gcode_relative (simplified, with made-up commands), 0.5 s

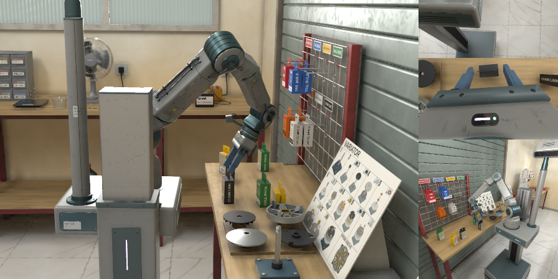R 217 -290 128, -8 49 -87, 99 16 0, 68. Base. Camera -1588 -234 674, 97 1 -24, 1 -100 1

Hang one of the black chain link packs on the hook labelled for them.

G91 G1 X0.2 Y-1.2 Z-48.6 A-0.1 B-0.3 C0.5 S65.1
